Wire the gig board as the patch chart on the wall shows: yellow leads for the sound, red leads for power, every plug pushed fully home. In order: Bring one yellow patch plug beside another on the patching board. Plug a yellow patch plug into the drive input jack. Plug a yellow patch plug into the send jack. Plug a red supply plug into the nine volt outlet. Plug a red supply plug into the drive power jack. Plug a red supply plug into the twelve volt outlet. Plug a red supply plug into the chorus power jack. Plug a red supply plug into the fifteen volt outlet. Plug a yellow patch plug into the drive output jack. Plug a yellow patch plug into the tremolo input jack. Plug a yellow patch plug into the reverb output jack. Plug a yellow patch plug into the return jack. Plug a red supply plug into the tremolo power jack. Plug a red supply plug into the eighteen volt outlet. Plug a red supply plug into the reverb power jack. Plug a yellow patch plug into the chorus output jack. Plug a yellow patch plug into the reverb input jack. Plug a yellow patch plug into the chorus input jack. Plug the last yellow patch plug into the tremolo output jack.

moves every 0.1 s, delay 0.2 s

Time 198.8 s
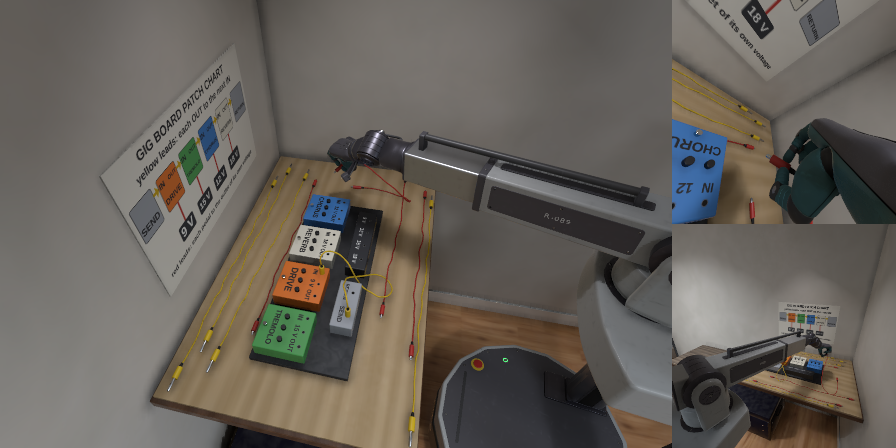C546 R500679488508592538428479566000t518537603i519560604m507533574r492530567l483531560e539634438

R504502489506497492500
R504503489506498491500
R505504490506498491500
R505504490506498491500
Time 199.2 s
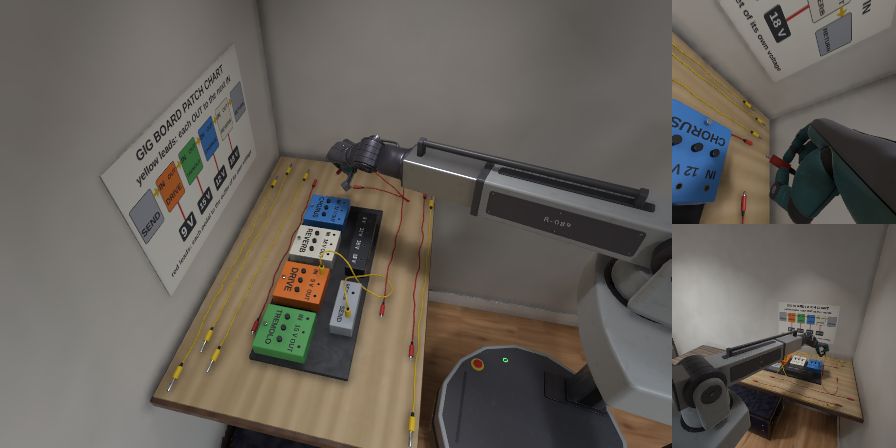C546 R502679484517587547423482562000t518537604i519560604m507533574r492530567l483531560e538636432

R506505490505498492500
R506505491505498492500
R506505491506498491500
R506506491506498491500
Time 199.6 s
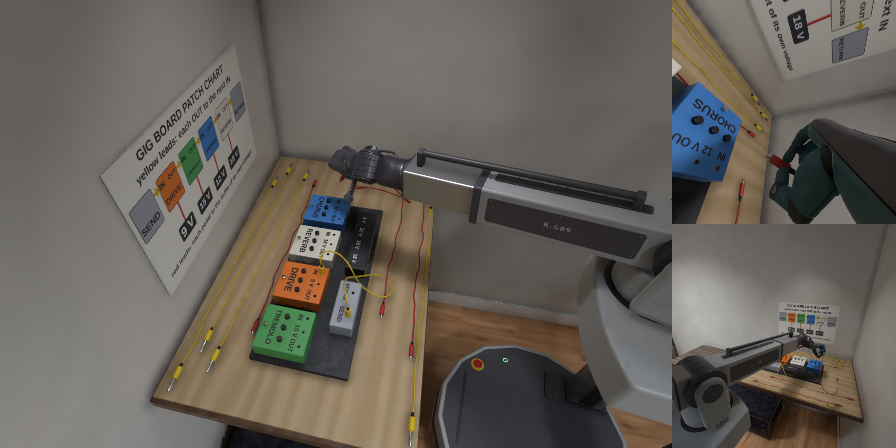C546 R505681480525580555420486558000t518537604i519560604m507533574r492530567l483531560e538638426

R506506491506498491500
R506505491506498491500
R506505491506498492500t501504498i500497499m500500501l501500502
R506506492506498492500
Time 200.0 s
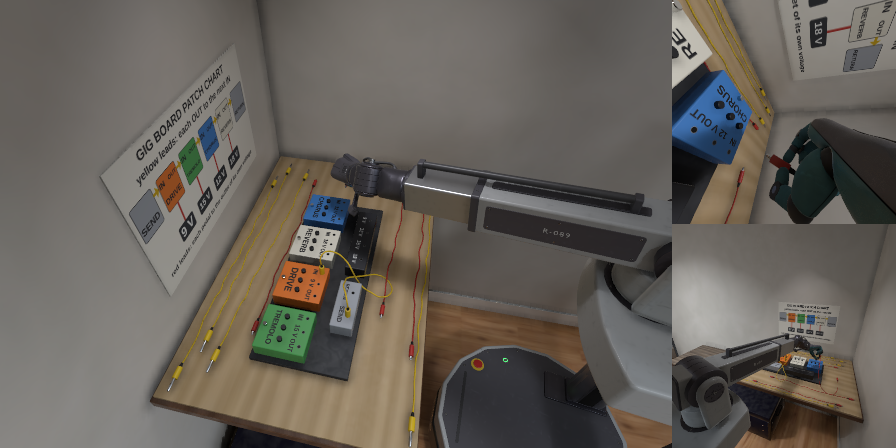C546 R508683476533571563416491554000t518537604i519560604m507533574r492530567l483531560e538642420

R506506492506498491500
R506506492506498491500
R506506492506498492500
R506506492506498492500
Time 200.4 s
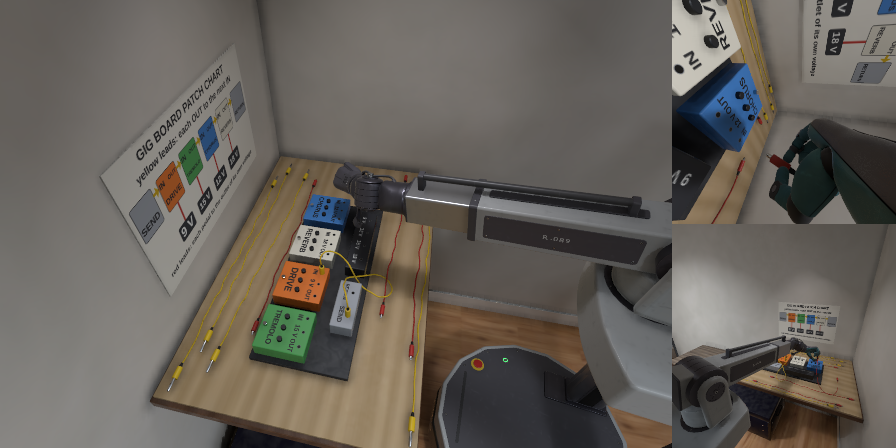C546 R511685473539560570414497551000t519538603i518560605m507533575r492530567l483531560e539647415

R506507492506498492500
R508509490506498491500
R513513485506497490500
R517518481504497490500
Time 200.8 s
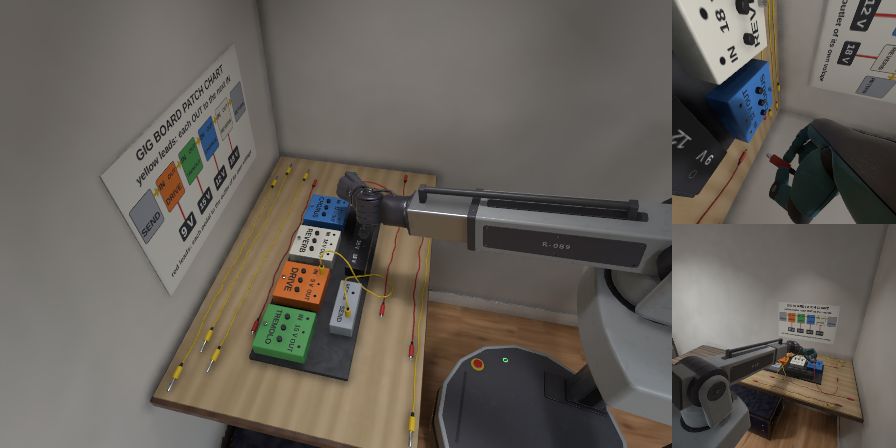C546 R514687469543549576412503548000t519538603i518560605m507533575r492530567l483531560e540652409

R517521481501498492500r499500499
R514522485499498494500t501505498i501496498l501500500
R508519491499499496500t501505497i501495497m500500498r500500497l501500499
R504514496499500498500t500506497i501494497m500499497r500500496l501500498
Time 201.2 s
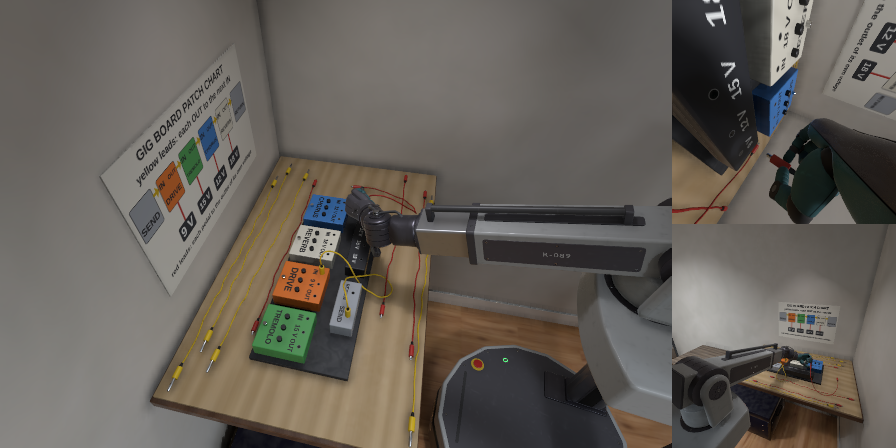C546 R521695462545540580411511544000t519538603i519560605m507533575r492530568l483531560e546660402

R501508499m500499496
R500503500t500503498i501497498
R499501500499500500500t500503499m500500501l501500501
Rr499500500l501500502
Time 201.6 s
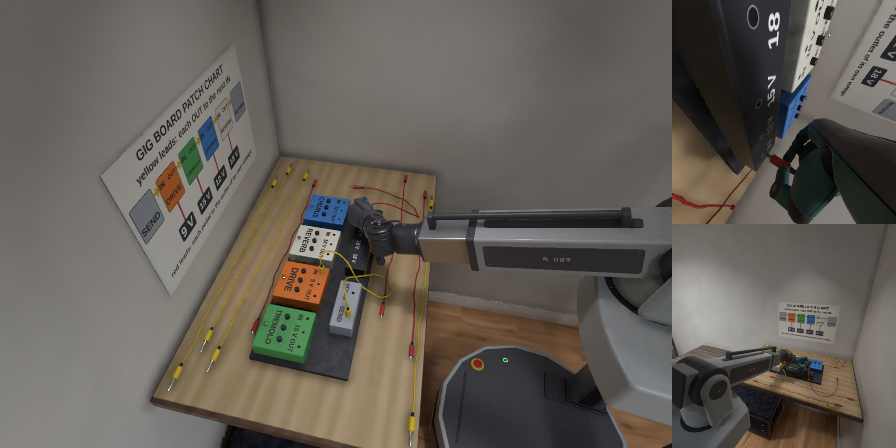C546 R523699460545540580411513544000t519538603i519560604m507532571r492530565l483531558e546662401

Rm500501503r499500501l501500503
hold
hold
R501501501500500499500
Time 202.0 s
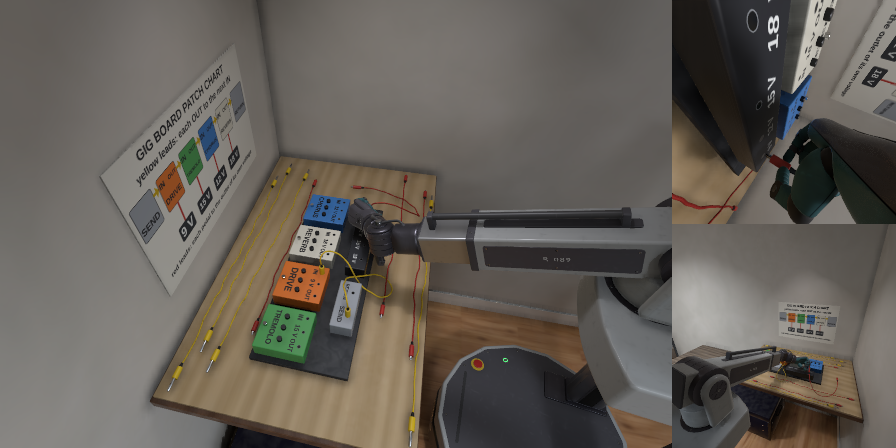C546 R523699460545541579411514544000t518538603i519560604m507533574r492530567l483531560e546662401

R501502501499500499500t501504497i500496498
Rt501505497i500495498m500500499r500500497l501500500
Rm500499498l501500499
R500500500m500499497r500500496l501500498
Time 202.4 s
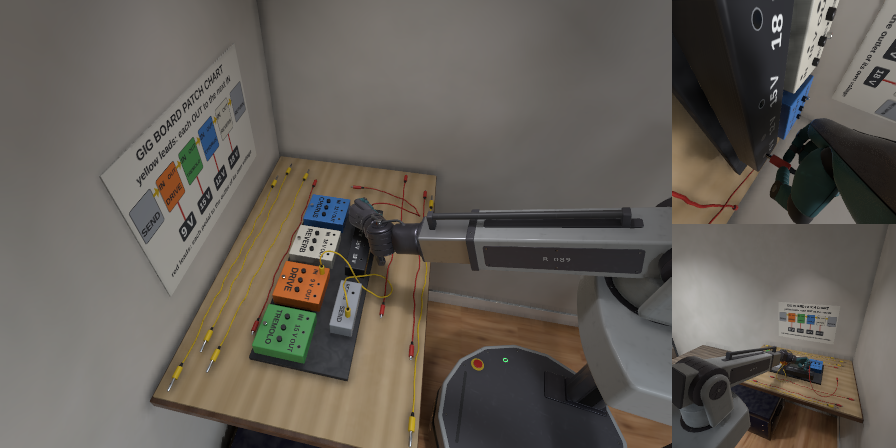C546 R523700460546541579411515544000t519538603i519560604m507533574r492530567l483531560e546662402

hold
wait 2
R500499501t501507496i501493496
R500498502t501508495i501492495
R500498502501500500500i502492495m500500499
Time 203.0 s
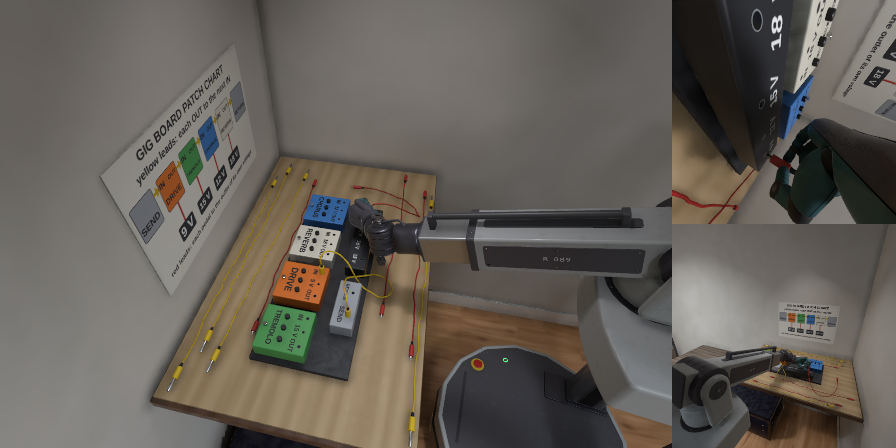C546 R523699460546541579411515544000t519538603i519560605m507532571r492529564l483530557e546662401

Rt501509495
Rr500500498
Ri501492496
hold
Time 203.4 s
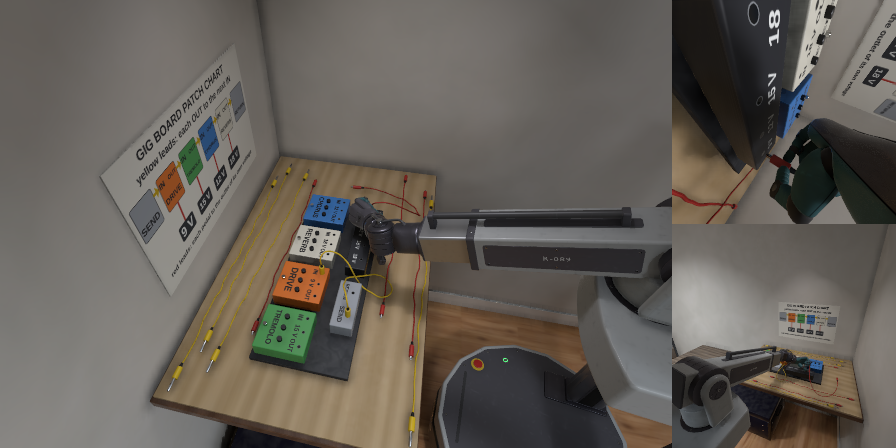C546 R523699460546540579411514544000t519538603i519560604m507532570r492529564l483530557e547662402

hold
hold
hold
Rt500507496i502491495l500501500
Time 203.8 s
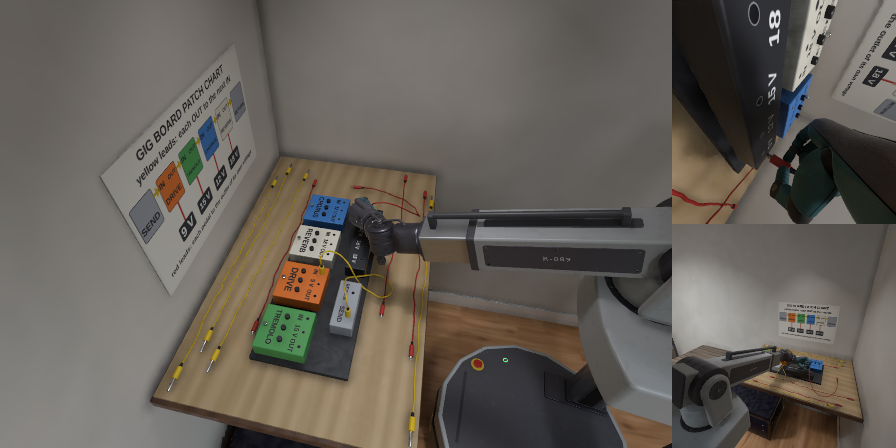C546 R523699460546540579411514544000t519539603i519560604m507532570r492529564l483530557e547662402

R500501501
R500501501499500499500
R500502501
hold
R499502501
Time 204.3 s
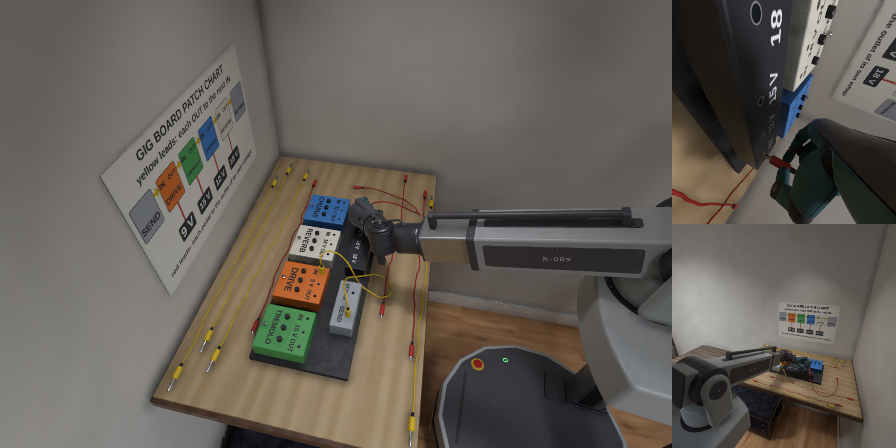C546 R523699461546540579411515544000t518538603i519559604m507532570r492529563l482531557e546662402

R499502501
R500502501
R500502501
hold
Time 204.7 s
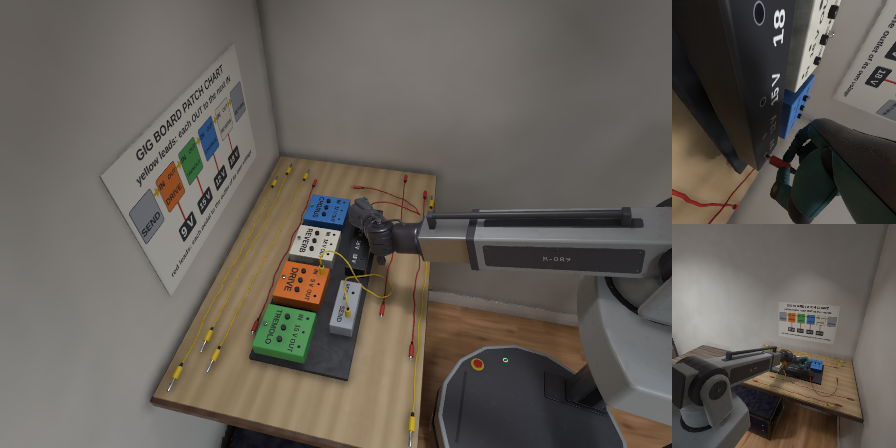C546 R523700461546540579411515544000t518538603i519559604m507532570r492529563l482531557e546663402

R499502500
hold
R500502501t501508496l501500500
R500500501t501509495
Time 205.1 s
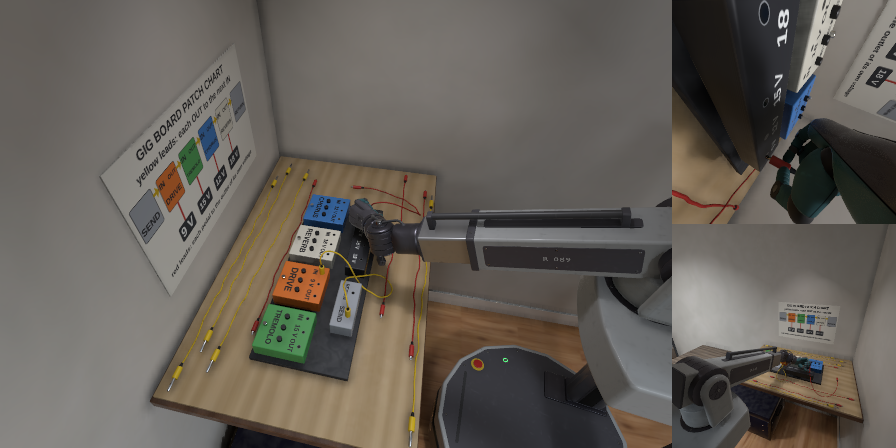C546 R523700461546540579411515544000t518538603i519559604m507532570r492529563l482531557e546663402

hold
hold
Rl501500501
hold
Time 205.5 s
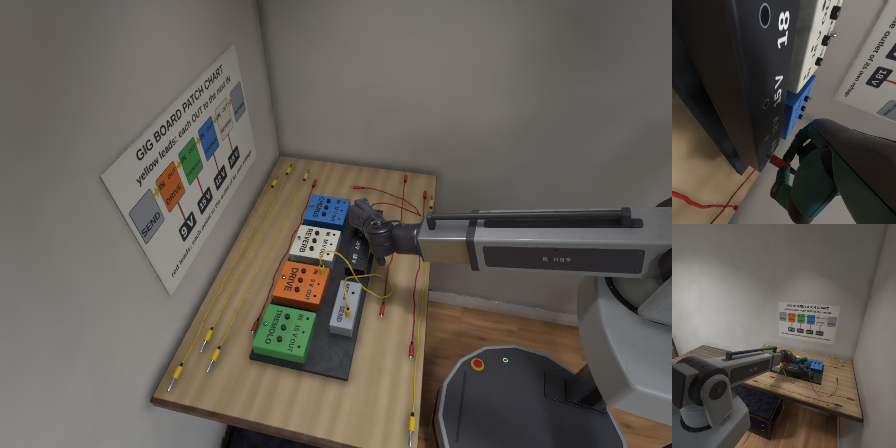C546 R523700461546540579411515544000t518538603i519559604m507532570r492529563l483531556e546663402

R500501501t500508496
R500502501
R500503501
R500505500t501510495i501490494
R500506500t502511493i502488492
